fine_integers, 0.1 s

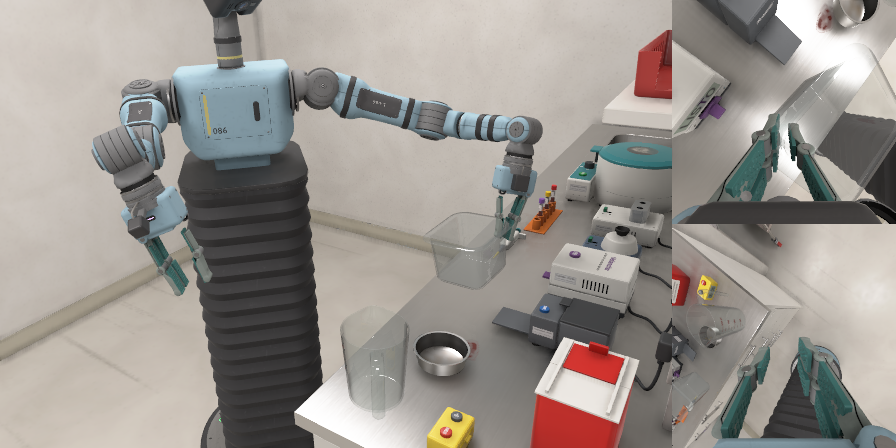R 585 -93 262, 9 32 -94, -14 -93 -33, 36. L 339 580 145, 19 -22 -95, -13 -97 20, 11. Camera 1411 38 708, -90 13 -42, 16 99 -5
58493,-9253,26221,-27966,2218,-996,3577,33861,58042,14522,29049,-1591,3080,1051

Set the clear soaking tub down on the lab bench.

58474,-9339,26231,-27968,2219,-1002,3577,32292,59547,12767,29195,-1577,2922,0
